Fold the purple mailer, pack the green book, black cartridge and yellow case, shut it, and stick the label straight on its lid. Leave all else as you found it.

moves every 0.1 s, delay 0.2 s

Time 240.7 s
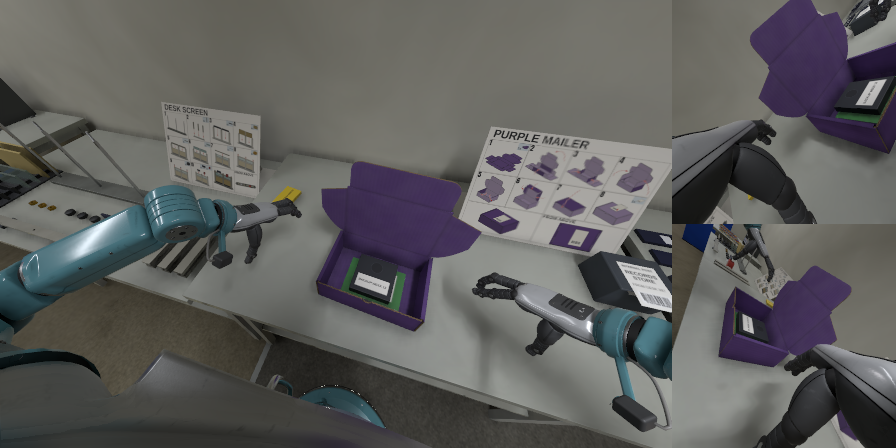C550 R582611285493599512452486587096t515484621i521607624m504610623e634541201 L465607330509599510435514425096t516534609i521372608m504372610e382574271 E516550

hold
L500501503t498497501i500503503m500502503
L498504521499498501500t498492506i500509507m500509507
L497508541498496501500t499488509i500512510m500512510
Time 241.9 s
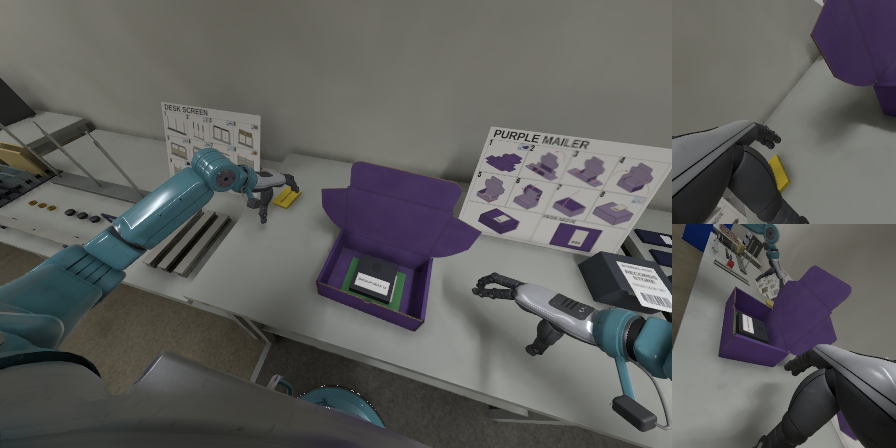C550 R582611285493599512452486587096t515484621i521607624m504610623e634541201 L461616370504600505447506416096t515522618i521389621m504386621e402582292 E516550

L495511553498495501500t500498501i500499499m500500499
L496510550499495502500
L497506531500496502500i500497499m500499500
L499502512
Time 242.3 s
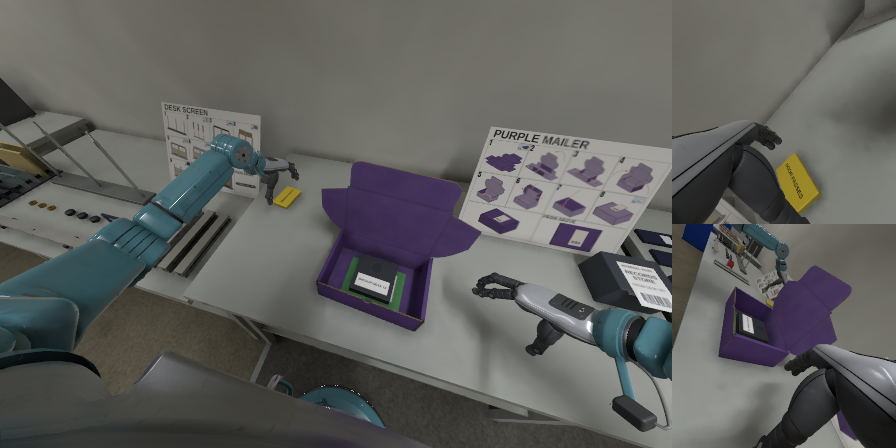C550 R582611285493599512452486587096t515484621i521607624m504610623e634541201 L459620391502600501452502412096t515520619i521387619m504386620e417578304 E516550

hold
hold
hold
L498513502
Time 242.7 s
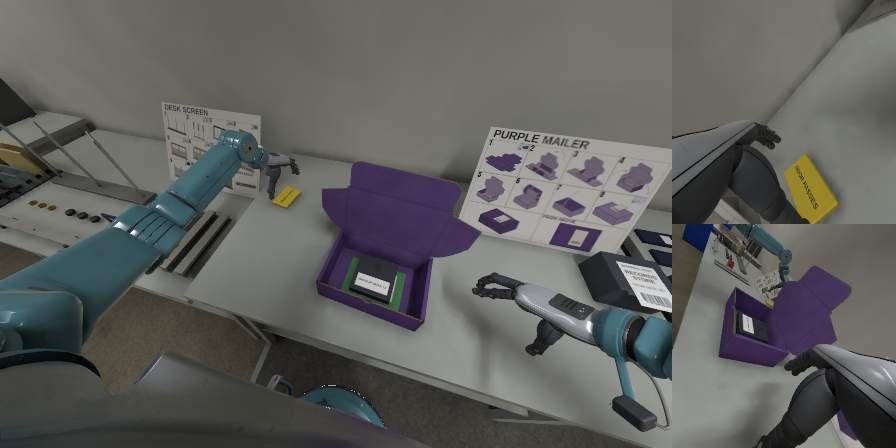C550 R582611285493599512452486587096t515484621i521607624m504610623e634541201 L459621394501600502454502411096t515521618i521386619m504385620e420577306 E516550

L498525504
L499532503
L499530502
L500524500
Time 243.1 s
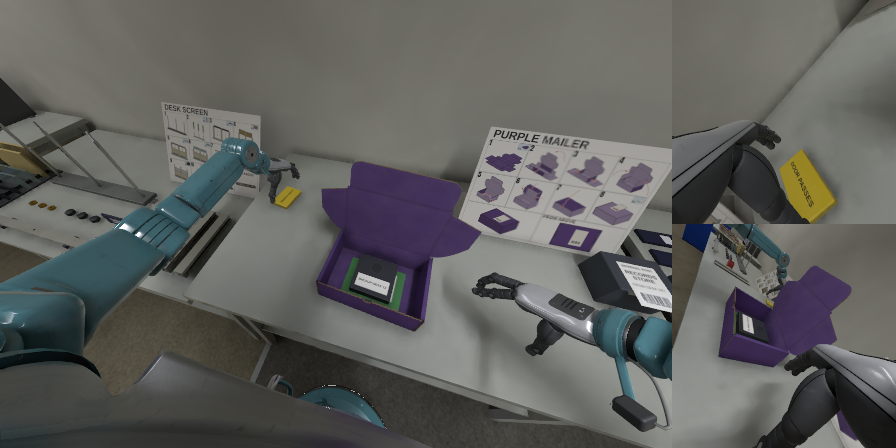C550 R582611285493599512452486587096t515484621i521607624m504610623e634541201 L459629395501600502454502411096t515521618i521386619m504385620e422579306 E516550

L500516500
L500508500
Ri500502499
hold
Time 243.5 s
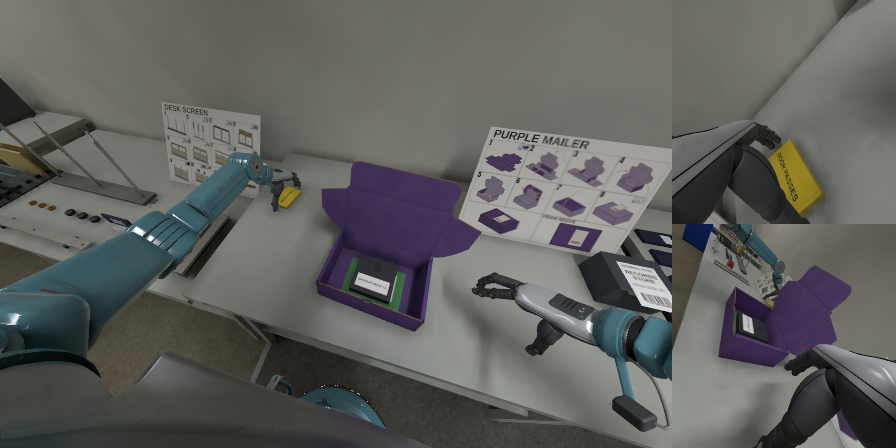C550 R582611285493599512452486587096t515484621i521607624m504610623e634541201 L459636395501600502454502411096t515521618i521386619m504385620e425581306 E516550

hold
hold
Ri500504498
L500499500
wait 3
Lt500494503i500505503m500505503
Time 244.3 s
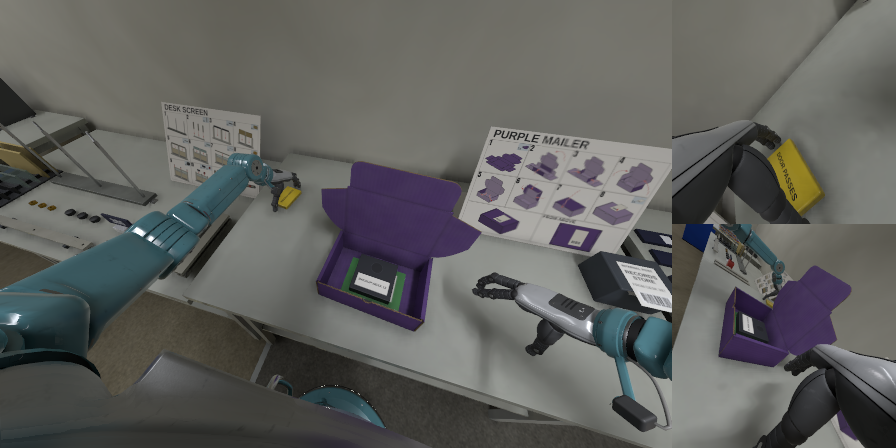C550 R582611285493599512452486587096t515484621i521606624m504610623e634541201 L459636395501600502454502411096t515521618i521386619m504385620e425581306 E516550

hold
Li500505503m500505503
Lt500496502i500506503m500505503
Lt500497502i500505503m500505502
Li500505502m500505501
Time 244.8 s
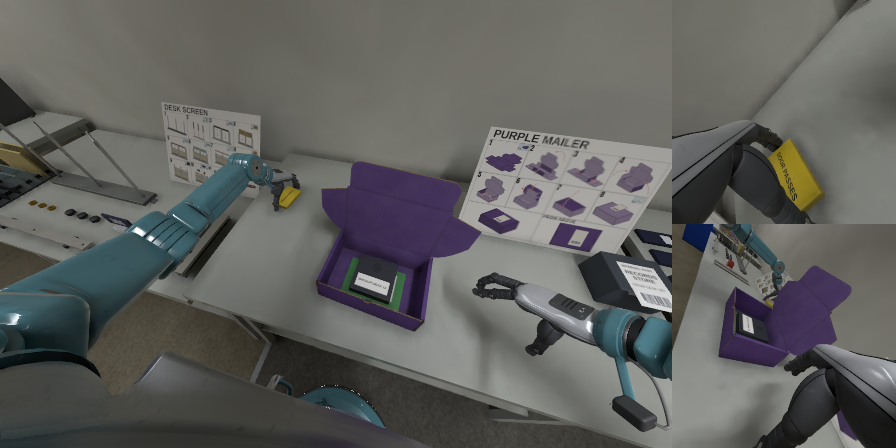C550 R582611285493599512452486587096t515484621i521606624m504610623e634541201 L459636395501600502454502411096t515515621i521391623m504391624e425581306 E516550

Lt500497501i500504501m500505500
Lt500495502i500499500m500505500
Lm500506500
Lt500502499m500506500
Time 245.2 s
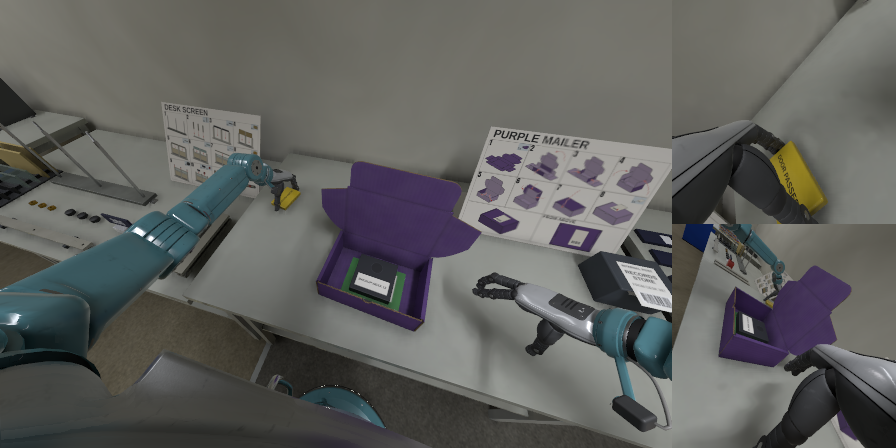C550 R582611285493599512452486587096t515484621i521606624m504610623e634541201 L459636395501600502454502411096t515512623i521399626m504397625e425581306 E516550

Lt500503499m500506500
Lt500491502i500504501m500502500
Lt500477504i500512503m500504500
Lt500465504i499519504m500508501
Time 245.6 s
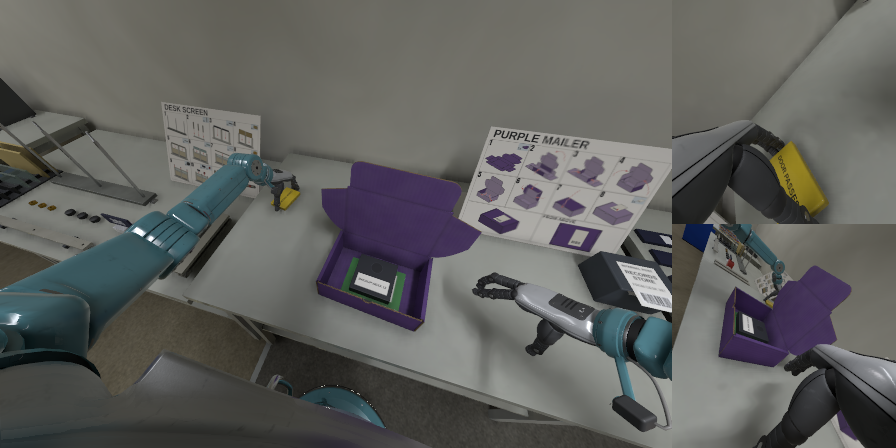C550 R582611285493599512452486587096t515484621i521606624m504610623e634541201 L459636395501600502454502411096t515512623i521397625m504403625e425581306 E516550

Lt501465503i499518503m500512501
Lt501466502i499518503m500513500
hold
Lt501466502
hold
L500497500
L501479496
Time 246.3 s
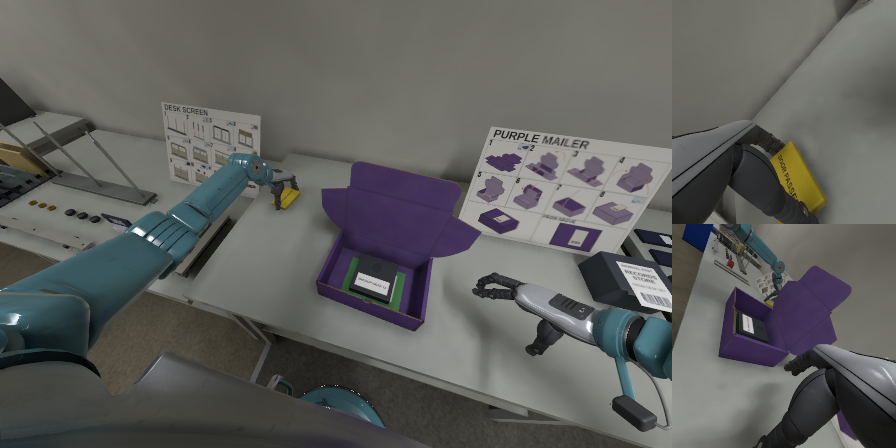C550 R582611285493599512452486587096t515484621i521606624m504610623e634541201 L459636395501600502454503411091t515508624i521401626m504402626e425581306 E516550

L503461489
L507459473
L510469458500499500500
L512477450
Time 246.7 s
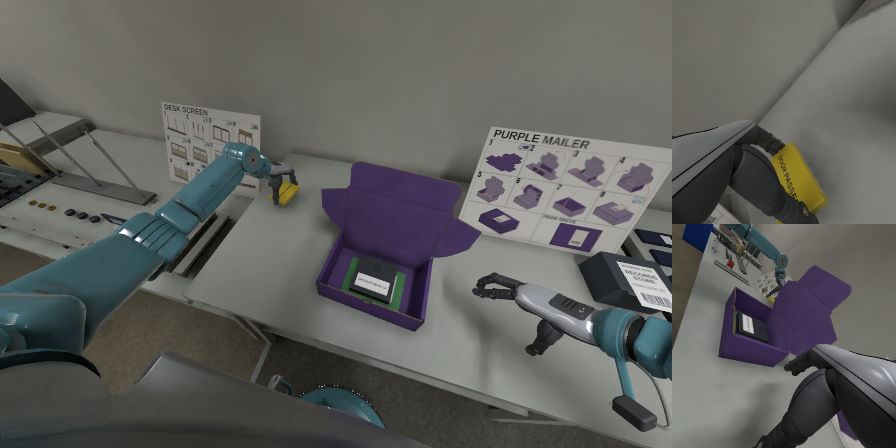C550 R582611285493599512452486587096t515484621i521606624m504610623e634541201 L460624390501600502454503411091t515508624i521401626m504403625e417580303 E516550

L513479448
L513480447499499499500
L513481448
L513481448499499500500
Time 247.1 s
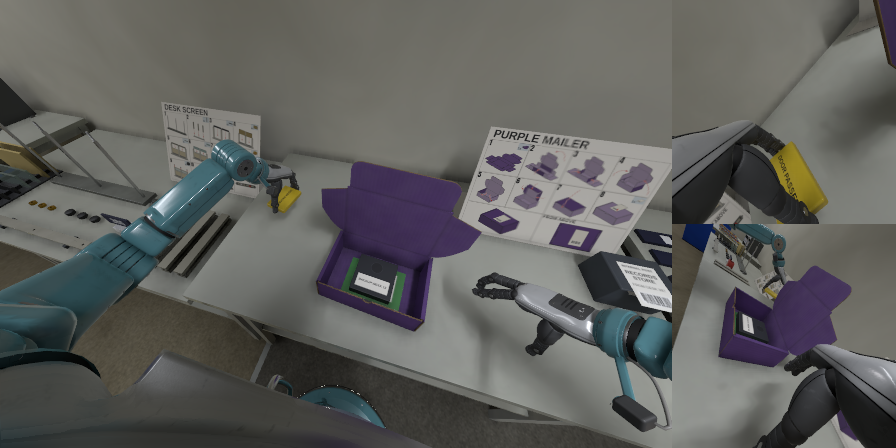C550 R582611285493599512452486587096t515484621i521606624m504610623e634541201 L465615369501600503455503411091t515508624i521401626m504403625e406584294 E516550

L513481448499499500500
L513480448
L514481448499499500500
L516481451499499500500
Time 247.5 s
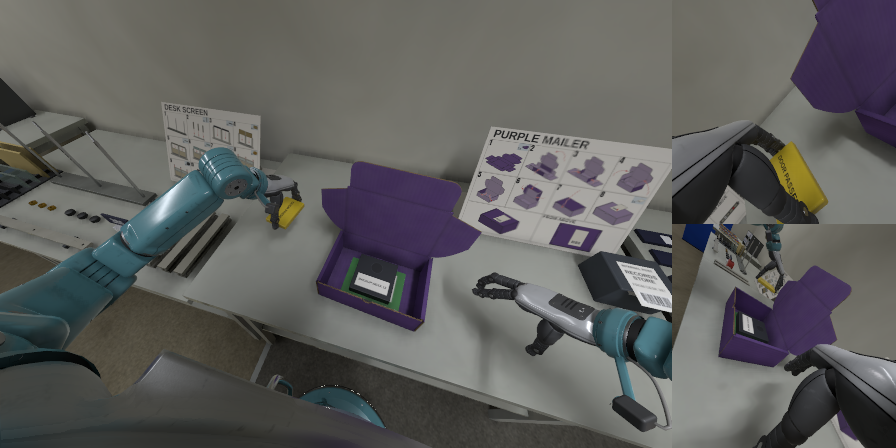C550 R582611285493599512452486587096t515484621i521606624m504610623e634541201 L470607348501600503457503410091t515508624i521401626m504403625e401584288 E516550

L521483455499499500500
L534489465499499500500
L546497473499499500500
L550504474499499500500
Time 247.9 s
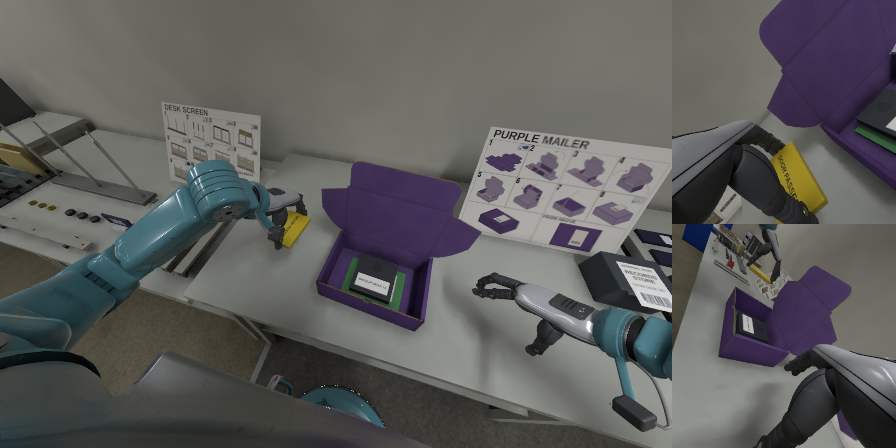C550 R582611285493599512452486587096t515484621i521606624m504610623e634541201 L479600329501600503458503409091t515508624i521401626m504403625e407588289 E516550

L548508470500498500500e550516509
L546509469e549514504
L547510471500499500500e549512501
L549512477499499500500
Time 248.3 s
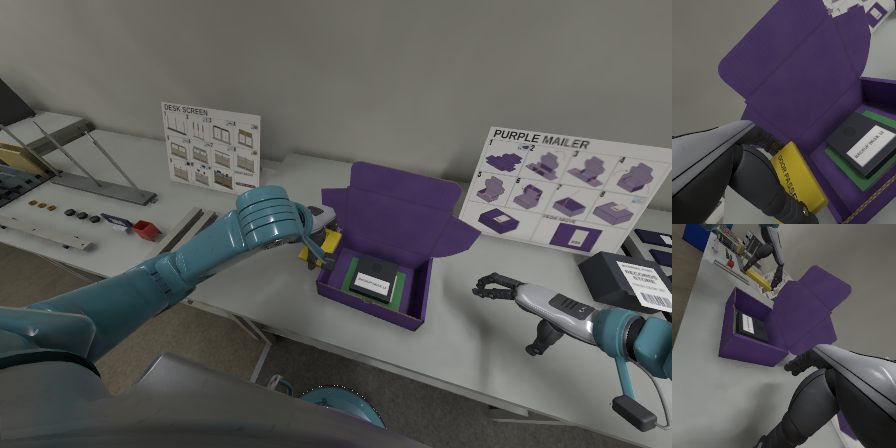C550 R582611285493599512452486587096t515484621i521606624m504610623e634541201 L499603318501600503461503408091t515508624i521401626m504403625e427595293 E516550

L551514485499498500500
L549517498
L542519507
L525513508500500499500
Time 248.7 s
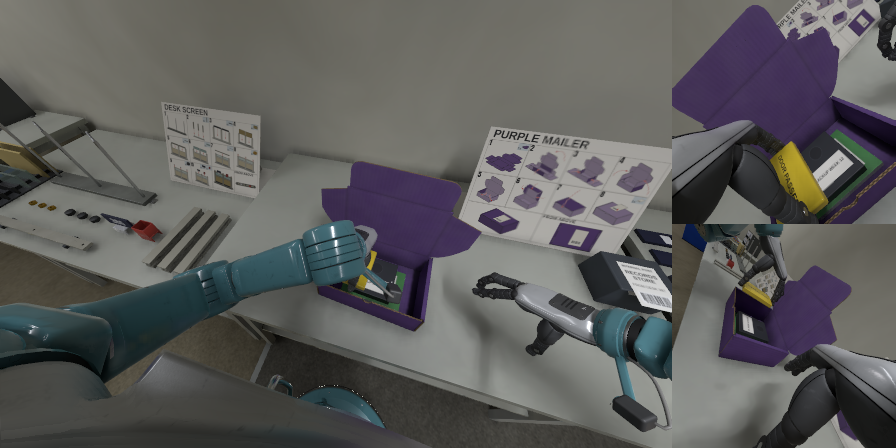C550 R582611285493599512452486587096t515484621i521606624m504610623e633541201 L519608311500600502463502407091t515508624i521401626m504403625e447598292 E516550

L509505504
hold
hold
hold
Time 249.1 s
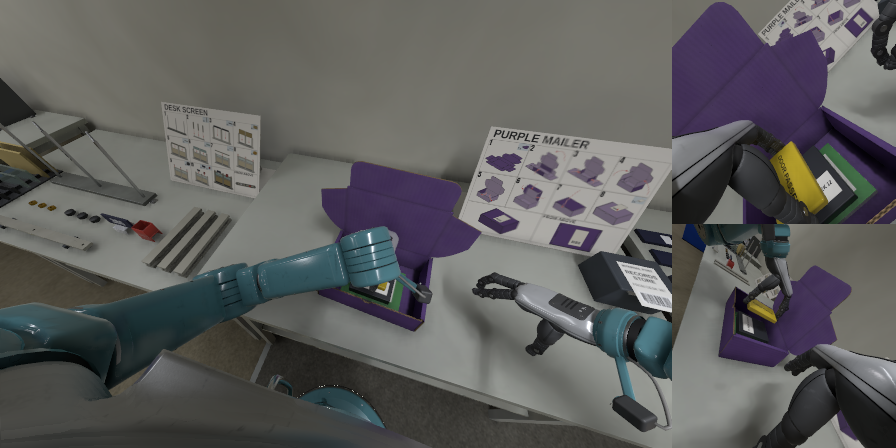C550 R582611285493599512452486587096t515484621i521606624m504610623e634541201 L526612313501600502463502407091t515508624i521401626m504403625e451598292 E516550

L500511504
L500522506t500467502i500518503
L500528505e489505495
L500527502e490504495
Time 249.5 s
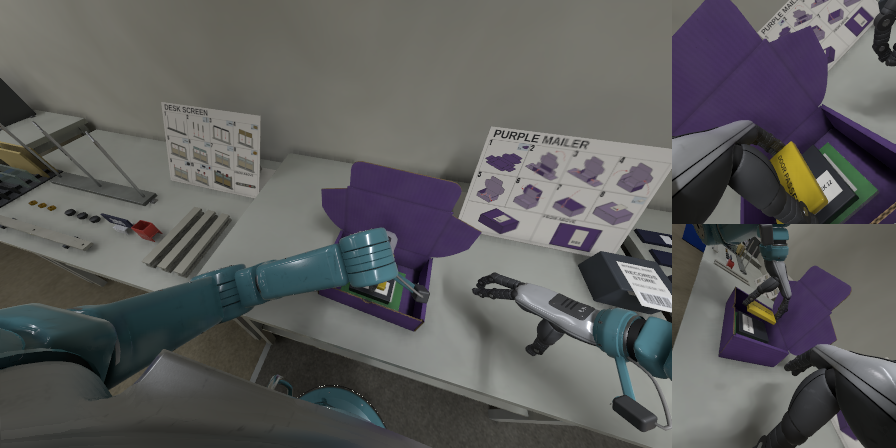C550 R582611285493599512452486587096t515484621i521607624m504610623e634541201 L526616315501600502463502407091t515508624i521401626m504403625e449599291 E516550

L500521500
L500512500
L500508500
L500506500
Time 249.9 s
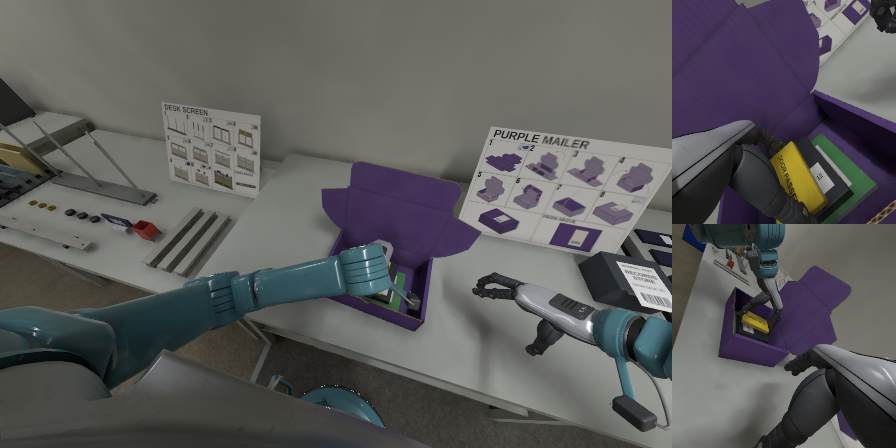C550 R582611285493599512452486587096t515484621i521607624m504610623e634541201 L526625315501600502463502407091t515508624i521401626m504403625e447600289 E516550

L500504500
L500501500501499500500
L500501500
L500501500500500500500
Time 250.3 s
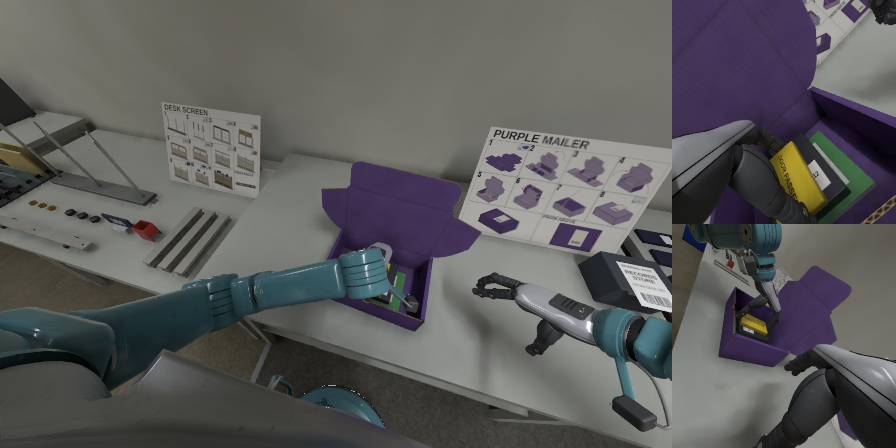C550 R582611285493599512452486587096t515484621i521607624m504610623e634541201 L526626315501600502463503407091t515508624i521401626m504403625e446601288 E516550

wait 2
L500500500t501483503i500509502m500506500
Lt499500500i500499500m500501500
L500499500t500501500m500499500
Lt500501500i500498499m500498500
L500498500i500498499m500498500
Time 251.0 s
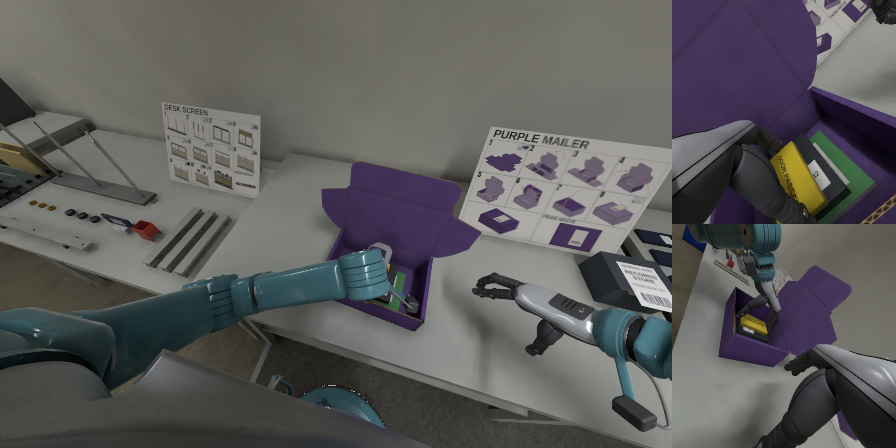C550 R582611285493599512452486587096t515484621i521607624m504610623e634541201 L526626315501600502463503407094t514510624i521401626m504402625e446601288 E516550

L500497500t500501500i500497499m500497500
L500494500i500496499m500498500
L500490500i500495498
L500479500m500497500
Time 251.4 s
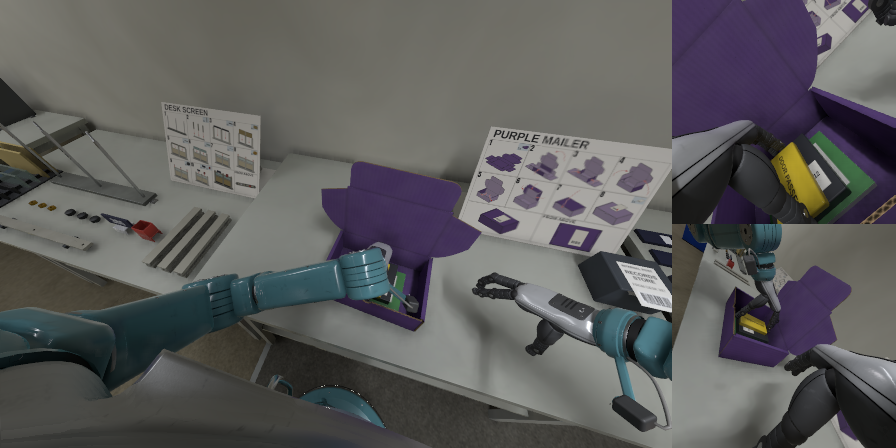C550 R582611285493599512452486587096t515484621i521607624m504610623e634541201 L526626315501600502463503407096t514512623i521401626m504399625e446600288 E516550

L500469498t501499500m500496500
L497467491i500497499m500497500
L494472484e508495506
L495483487
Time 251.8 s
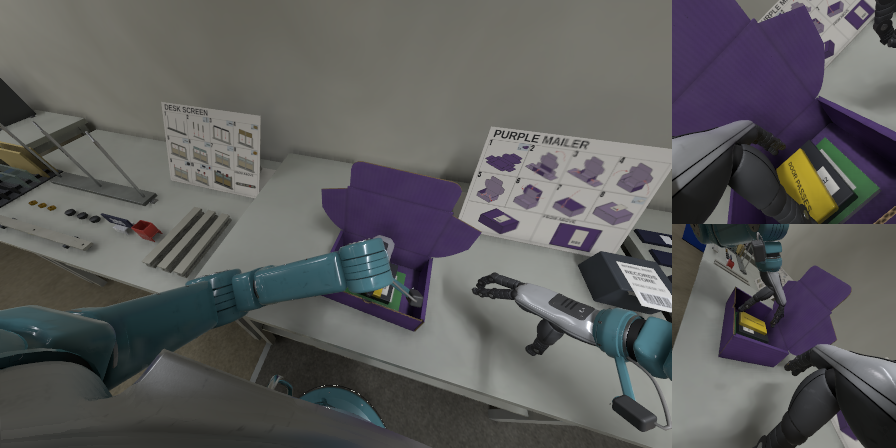C550 R582611285493599512452486587096t515484621i521607624m504610623e634541201 L526616314502600503463503407096t515511623i521400626m504396626e450599291 E516550

hold
Li500497499
hold
L500500500
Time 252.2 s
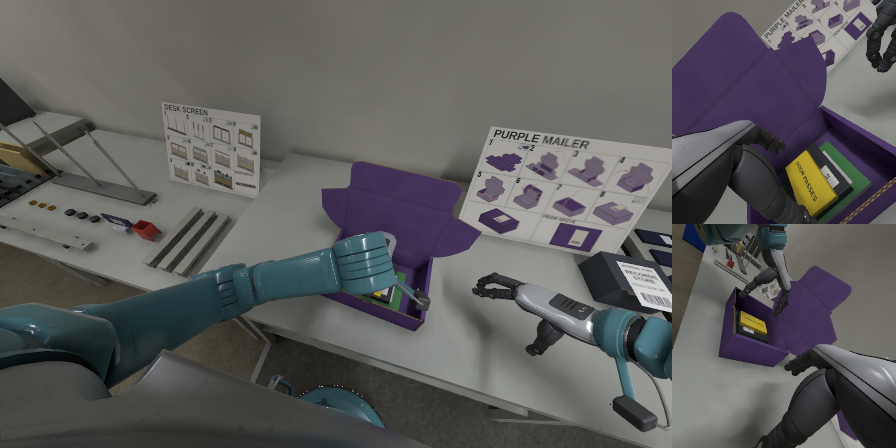C550 R582611285493599512452486587096t515484621i521607624m504610623e634541201 L524610310501600503463503407096t515511623i521399626m504396626e451598292 E516550

L490500504
L472500511
L458501517
L453501519
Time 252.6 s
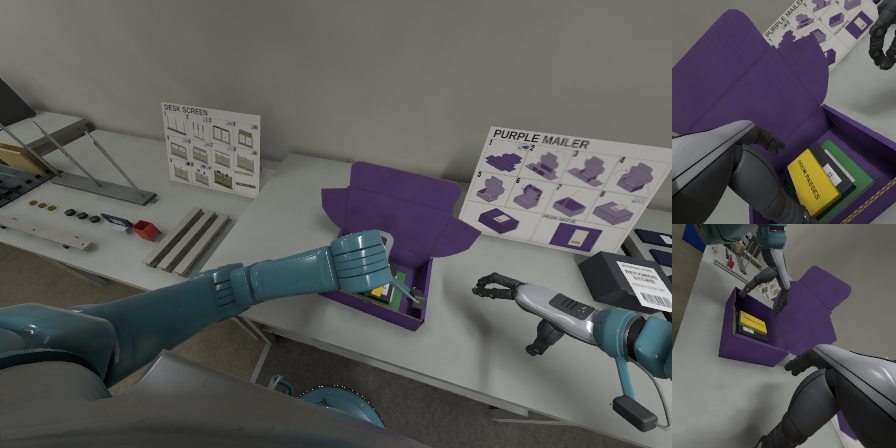C550 R582611285493599512452486587096t515484621i521607624m504610623e633541201 L519610312501600503463503407096t515511623i521398625m504396626e445598292 E516550

L453501518
L453501518e449490497
L453501518e448486495
L453501519
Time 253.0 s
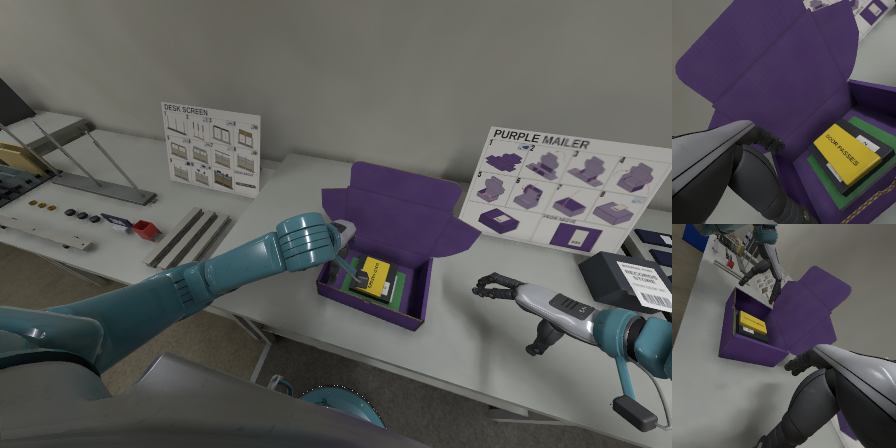C550 R582611285493599512452486587096t515484621i521607624m504610623e633541201 L500610320502600502463503407096t515511623i521398625m504396626e425596291 E516550

L454501519
Ri500502499 L454501519
L453501518
L453501518
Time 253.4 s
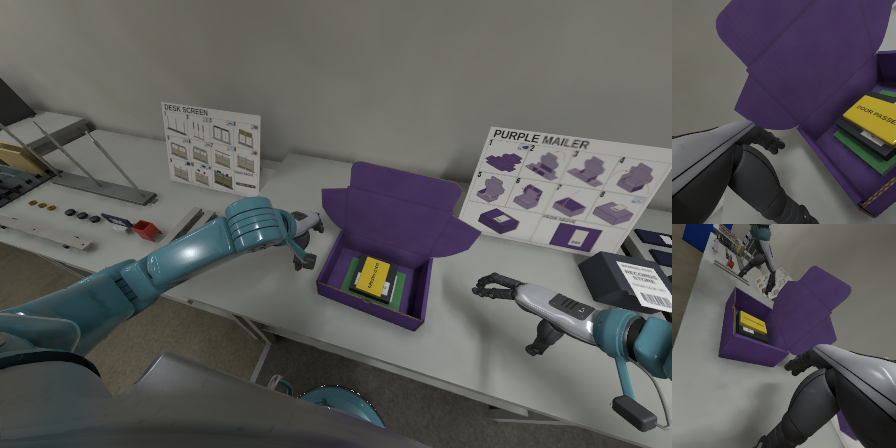C550 R582611285493599512452486587096t515484621i521607624m504610623e634541201 L481611328501600502463503407096t515511623i521398625m504396626e404589287 E516550

L464501514
Ri500504498 L482500508
hold
hold
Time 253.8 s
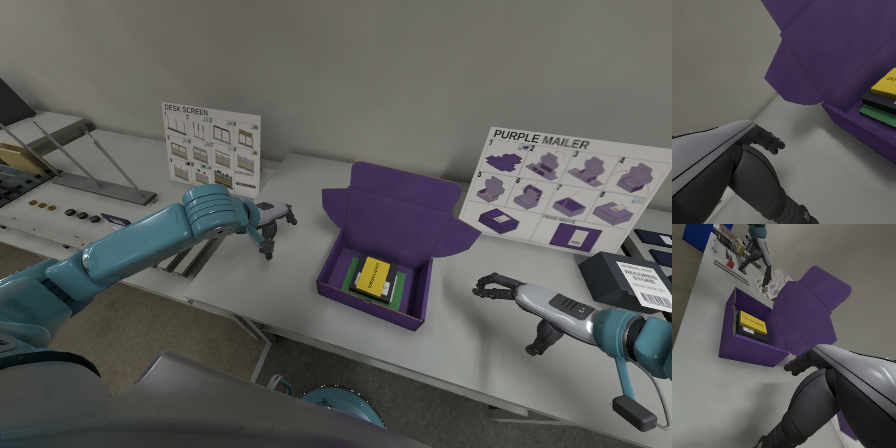C550 R582611285493599512452486587096t515484621i521606624m504610623e634541201 L467611333502600502463503407096t515511623i521398625m504396626e391579281 E516550

L500500500
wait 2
B496501499
B486504496
B472509491
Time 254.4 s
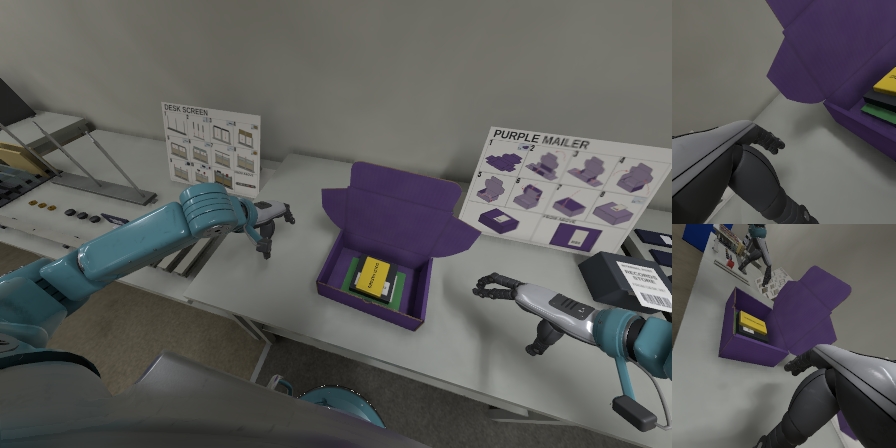C550 R582611285493599512452486587096t515484621i521606624m504610623e633541201 L466611333501600502463503407096t515511623i521398625m504396626e390579281 E516550

B459513486
B449516483
B445517482
B446517482
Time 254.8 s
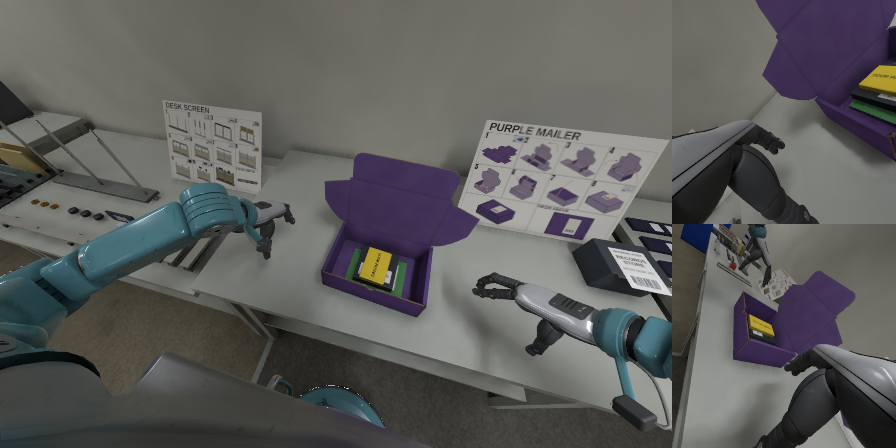C550 R582611285493599512452486587096t515484621i521606624m504610623e632541198 L466611333501600502463503407096t515511623i521398625m504396626e389579279 E516550

B452515484
B463512487
B476508492
B490503496
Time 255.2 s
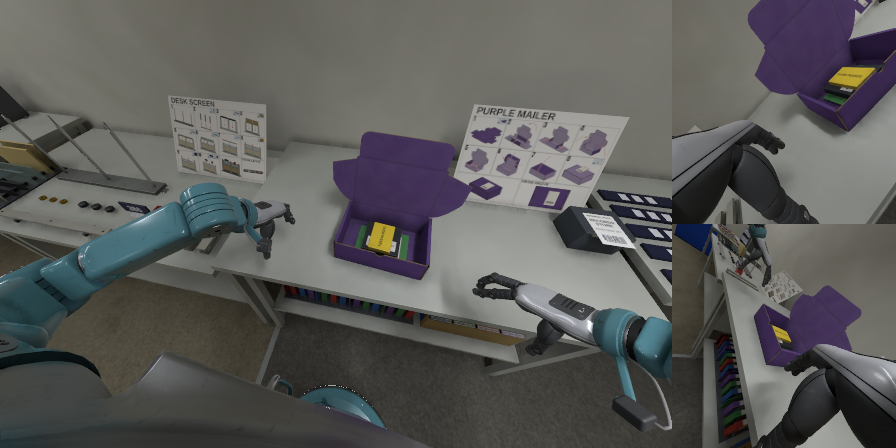C550 R582611285493599512452486587096t515484621i521606624m504610623e633541200 L467611334501600503463503407096t515511623i521398625m504396626e390580281 E516550

hold
hold
hold
hold
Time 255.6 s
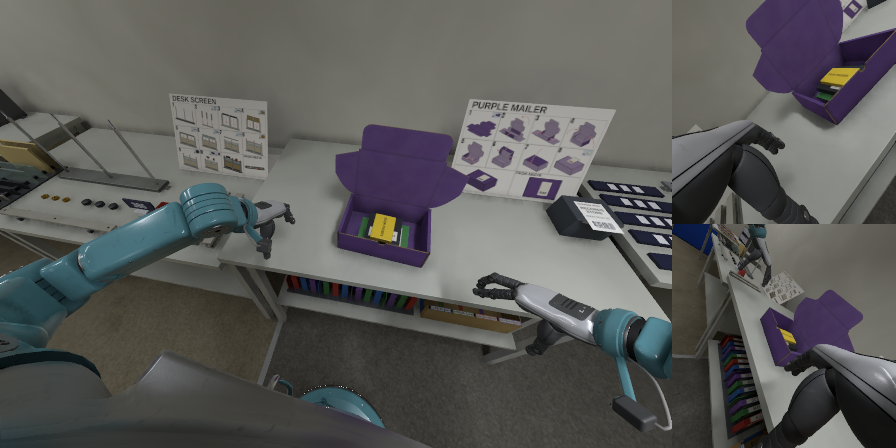C550 R582611285493599512452486587096t515484621i521606624m504610623e633541201 L466611333501600502463503407096t515511623i521398625m504396626e391579281 E516550

hold
hold
E498500
E483500
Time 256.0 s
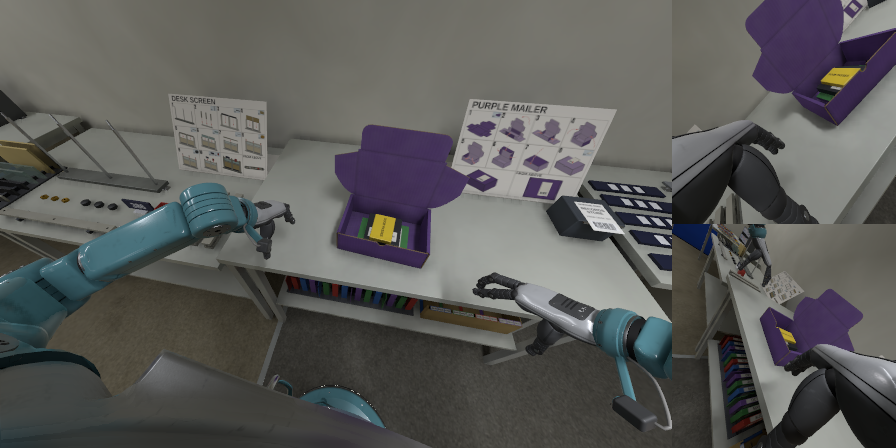C550 R582611285493599512452486587096t515484621i521606624m504610623e633541201 L466611333501600502463503407096t515511623i521398625m504396626e391579281 E516550

E459500
E440500
E439500
E458500
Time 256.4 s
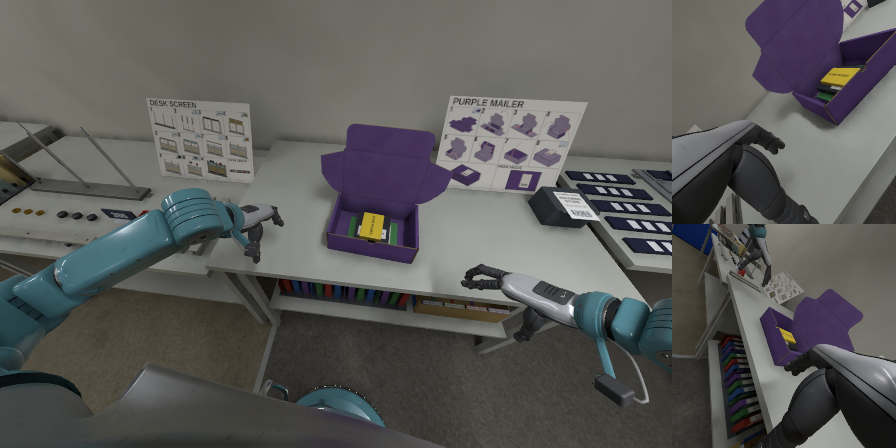C550 R574611295492599511441486580096t515484621i521606624m504610623e636541219 L453611328501600503476503403096t515511623i521398625m504396626e385579266 E508550

hold
hold
hold
hold
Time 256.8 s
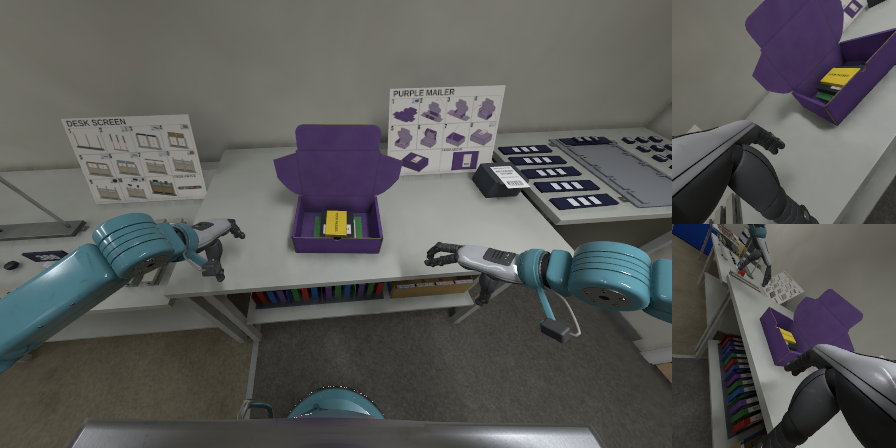C550 R564611305490599510430486570096t515484621i521606624m504610623e636541239 L440611320501600503490503401096t515511623i521398625m504396626e381579249 E500550

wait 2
R495493506499501501500 L502495504499497493500
R489487512499503501500 L504491508498494485500
R486483515499503501500 L505489510497492482500
R486483515498503502500 L505489510497492482500
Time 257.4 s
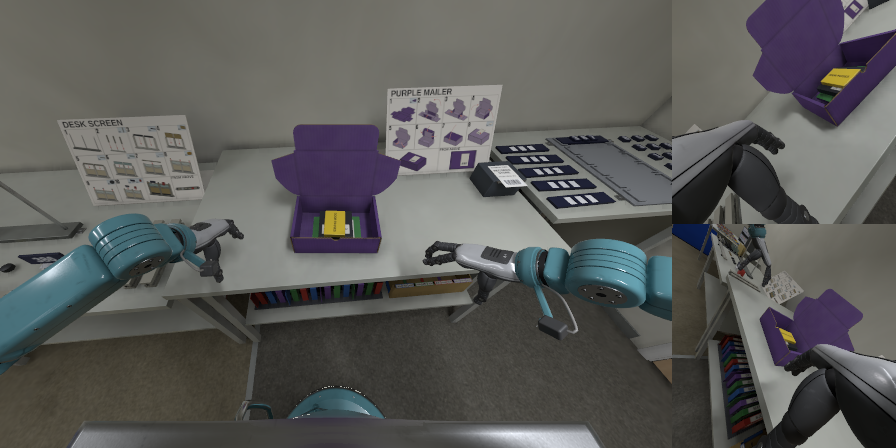C550 R563609306490599509431486571096t515484621i521606624m504610623e636541242 L440610321507600502493502400096t515511623i521398625m504396626e381579249 E500550

R486483515498503502500 L505489510497492482500
R486484514498503502500 L505490509498492481500
R486484515499503502500 L505490509498492481500
R487484515499504502500 L505490509497492482500
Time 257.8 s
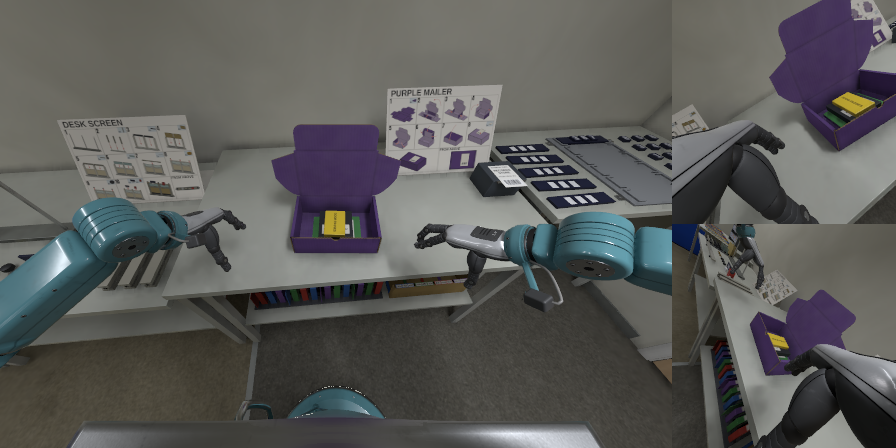C550 R557603312488599507435487574096t515484621i521606624m504610623e634539250 L443605325532595500505498400096t515511623i521398625m504396626e381581248 E500550

R487484515499504501500 L505490509497492482500
R486483515499503501500 L506491509498493482500
R486483514498503502500 L506491509498493482500
R487484514498503502500 L505491509497492482500
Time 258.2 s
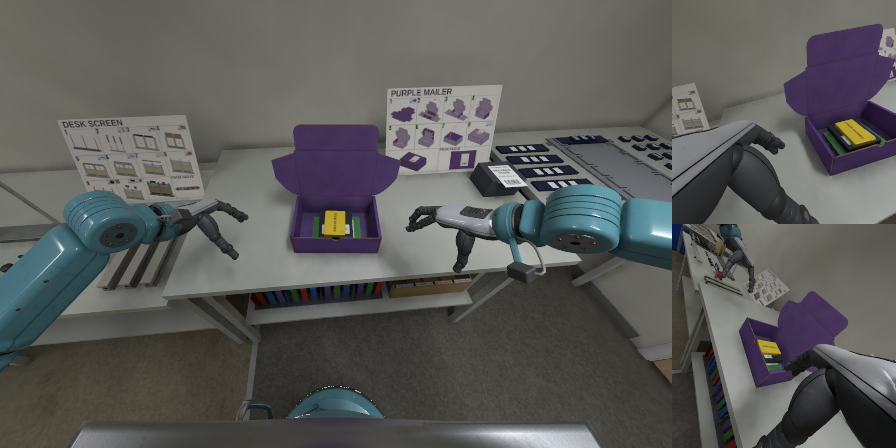C550 R551596319486599506439487578096t515484621i521606624m504610623e631537258 L446600329556583502515492401096t515511623i521398625m504396626e383584247 E500550

R487484514499503502500 L506490509497492482500
R486483515499503502500 L506491509497492482500
R486484515498503502500e488489519 L506491509498492482500
R487484515499503501500 L506491509498492482500
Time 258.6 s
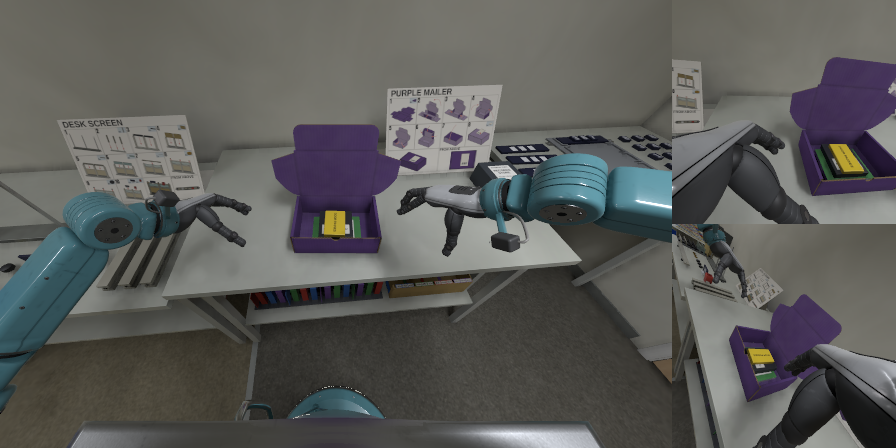C550 R545589324483599504443487581096t515484621i521606624m504610623e628535265 L450595333575566506522483404096t515511623i521398625m504396626e387588246 E500550

R487484514499503501500 L506491509497492482500
R486484514499503502500 L507491508497492482500
R486484515498503502500 L507492508497492482500
R487483515498504502500 L507492508498492482500
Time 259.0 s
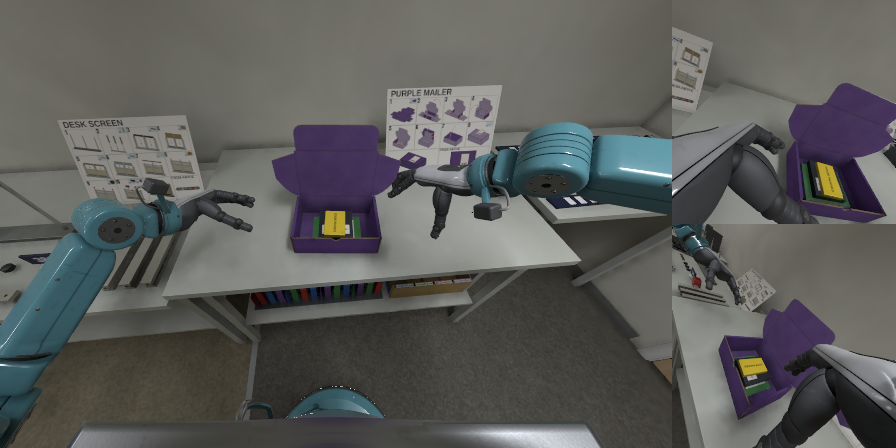C550 R540582331482598503446488584096t515484621i521606624m504610623e623531272 L453591337589545513527473408096t515511623i521398625m504396626e392593245 E500550

R487483515499504502500 L507491509498492482500
R486484514499503502500 L508491508497492482500
R486484514499503501500 L508491508497492482500
R486484515498503501500 L508492508498492482500
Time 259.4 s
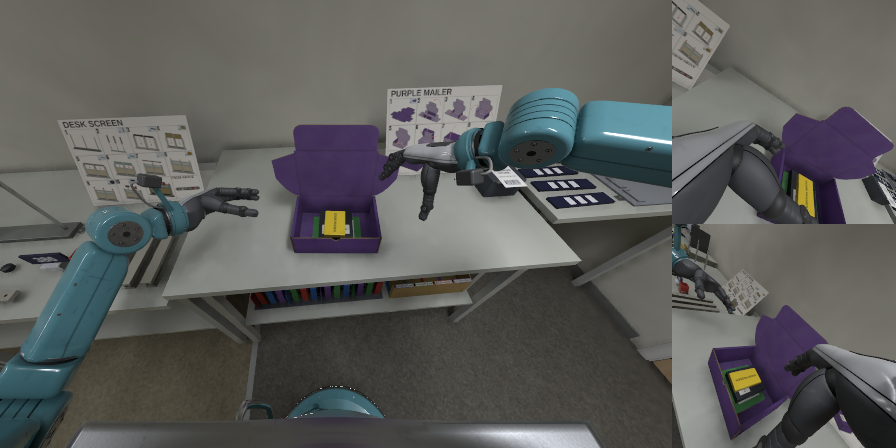C550 R534576337479598501451488586096t515484621i521607624m504610623e618528278 L456587341595521522529462412096t515511623i521398625m504396626e399599244 E500550

R487484515499503502500 L508491509498492482500
R488485514499503502500 L508492508498493483500
R492490508 L505494505498496489500
R497496503
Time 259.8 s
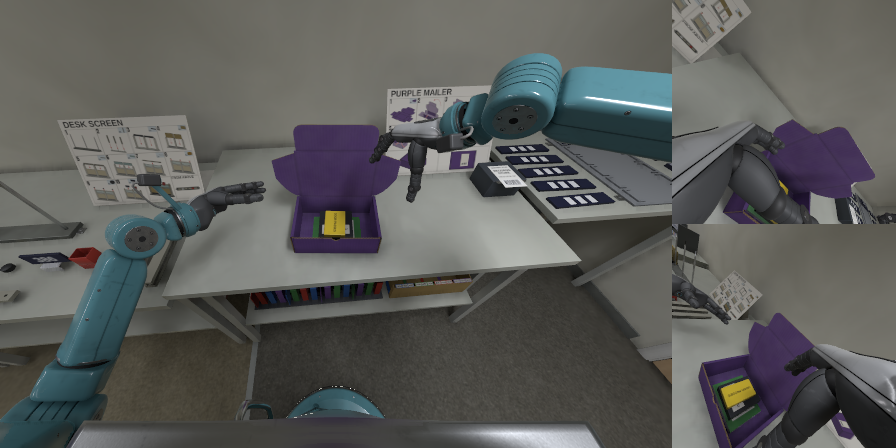C550 R528569343477597500455489589096t515484621i521607624m504610623e612525284 L459582344595497533527451417096t515511623i521398625m504396626e409605244 E500550

hold
R500500500
hold
Rt505503501i501505497
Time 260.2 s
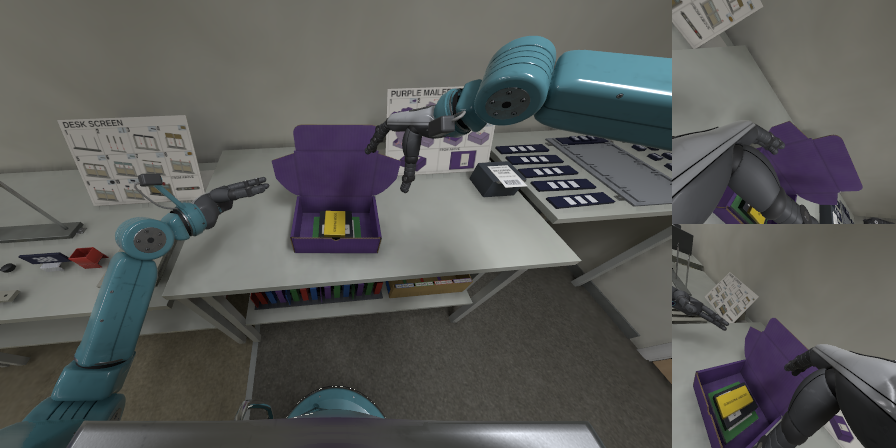C550 R527567344476597500456489589096t515484621i521607624m504610623e611525284 L460581345593492535526448418096t515511623i521398625m504396626e410605244 E500550

Rt531522503i502511495m500507499
Rt556554492i504527483m501519495
Rt556582472i505531478m501530490
Rt521594455i504529476m501530486
Rt487575459i503516485m500521486
